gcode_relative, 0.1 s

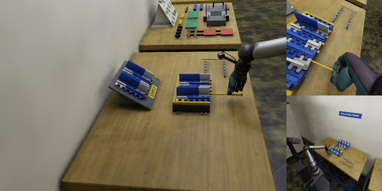R 512 103 38, 28 33 -90, -3 -94 -35, 0, tips 17 37 106, 19 53 108, 7 44 67, -10 41 60, -21 40 55. Base. Camera 595 1514 766, 20 -87 -45, -98 -18 -8

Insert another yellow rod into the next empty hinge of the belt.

G91 G1 X2.8 Y0.5 Z-0.7
M100 (thumb) 0.7 1.6 -1.0
M100 (index) 0.9 -1.1 -1.4
